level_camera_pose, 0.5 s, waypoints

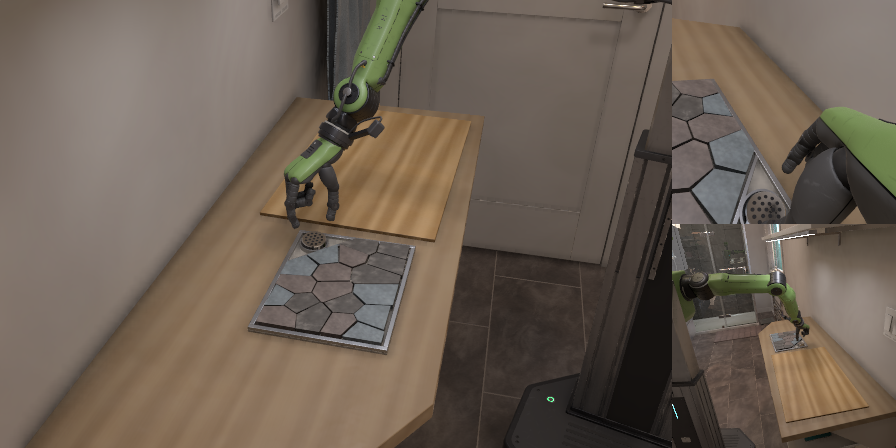R -38 670 1096, 7 98 -20, -92 -1 -39, 33, tips 15 14 124, 15 79 125, 7 43 75, -10 40 66. Base. Camera 732, 0 53 85, 100 -1 0
R491667524507598480408499461033t500500500i500500500m500500500r500500500 B500500500

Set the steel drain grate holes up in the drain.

R485667529502598479408494462033m500500499
